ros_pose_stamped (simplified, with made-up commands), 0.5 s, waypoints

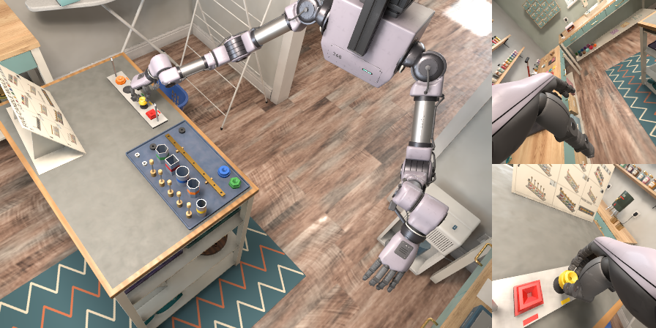R 464 -738 64, 0 0 -100, 56 -83 0, 24, tips 16 27 124, 22 65 126, 5 66 126, -12 43 56, -28 40 51. L 592 425 293, 0 0 -100, -100 0 0, 96, tips 15 12 123, 26 -105 124, 5 -106 125, -16 -106 122, -40 -102 103. Base. Camera 1174 277 1292, -49 -29 -82, -61 78 9
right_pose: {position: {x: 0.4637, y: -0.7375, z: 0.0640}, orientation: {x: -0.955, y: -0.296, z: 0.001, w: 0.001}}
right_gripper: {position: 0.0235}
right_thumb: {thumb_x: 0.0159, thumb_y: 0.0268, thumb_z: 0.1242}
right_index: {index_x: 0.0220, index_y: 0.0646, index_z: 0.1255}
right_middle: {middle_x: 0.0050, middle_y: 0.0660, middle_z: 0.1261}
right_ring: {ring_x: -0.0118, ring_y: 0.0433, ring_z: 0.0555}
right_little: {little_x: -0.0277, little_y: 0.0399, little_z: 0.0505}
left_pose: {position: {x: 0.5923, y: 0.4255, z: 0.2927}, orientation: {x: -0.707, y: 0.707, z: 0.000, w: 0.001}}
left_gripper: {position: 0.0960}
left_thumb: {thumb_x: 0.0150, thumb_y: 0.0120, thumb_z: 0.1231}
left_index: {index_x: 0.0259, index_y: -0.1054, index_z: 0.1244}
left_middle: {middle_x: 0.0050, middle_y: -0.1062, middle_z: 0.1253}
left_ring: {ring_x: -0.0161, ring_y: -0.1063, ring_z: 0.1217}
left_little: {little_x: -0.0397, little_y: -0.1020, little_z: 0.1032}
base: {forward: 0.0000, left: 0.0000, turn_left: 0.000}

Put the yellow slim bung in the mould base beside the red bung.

right_pose: {position: {x: 0.4642, y: -0.7370, z: 0.0475}, orientation: {x: -0.955, y: -0.297, z: 0.001, w: -0.002}}
right_gripper: {position: 0.0089}
right_thumb: {thumb_x: 0.0188, thumb_y: 0.0510, thumb_z: 0.1161}
right_index: {index_x: 0.0210, index_y: 0.0517, index_z: 0.1216}
right_middle: {middle_x: 0.0050, middle_y: 0.0503, middle_z: 0.1191}
right_ring: {ring_x: -0.0116, ring_y: 0.0434, ring_z: 0.0556}
right_little: {little_x: -0.0275, little_y: 0.0400, little_z: 0.0505}
left_pose: {position: {x: 0.5923, y: 0.4251, z: 0.2925}, orientation: {x: -0.707, y: 0.707, z: 0.000, w: 0.000}}
base: {forward: -0.0001, left: 0.0000, turn_left: 0.000}
